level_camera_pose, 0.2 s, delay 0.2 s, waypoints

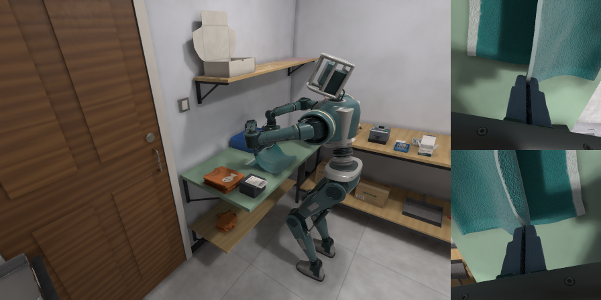R 323 694 1542, 13 99 -9, -75 16 64, 2. L 164 696 1353, 12 98 -12, 75 -17 -63, 3. Base. Camera 806, -3 43 90, 100 7 0
R581674636513599491425516564002 L541674588512598488575483437003 B500500500

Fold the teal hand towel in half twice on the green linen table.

R572686643511599492424513564000 L532686596511599489575484436000
